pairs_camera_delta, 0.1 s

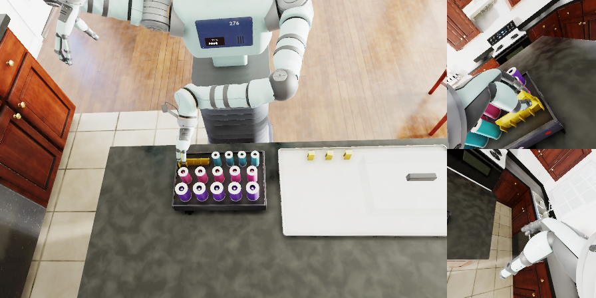R -371 -263 845, 10 47 88, -58 75 -34, 81, tips 13 -10 103, 18 89 104, 3 90 105. L -143 25 1081, -14 60 78, -2 -79 61, 13, tips 12 -27 104, 17 -52 105, 3 -53 105. Base. Camera 1046, -10 -47 -88

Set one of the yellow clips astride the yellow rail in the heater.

R: position x=+0 y=+0 z=+0 rotation rx=+0.0 ry=-0.1 rz=+0.0 | L: position x=+4 y=+1 z=+3 rotation rx=+0.0 ry=+0.2 rz=-0.1 grip=-13 thumb thumb_x=+1 thumb_y=-13 thumb_z=-4 index index_x=+0 index_y=+7 index_z=-2 middle middle_x=+0 middle_y=+4 middle_z=-1 | base forward=+0 left=+0 turn_left=+0.0
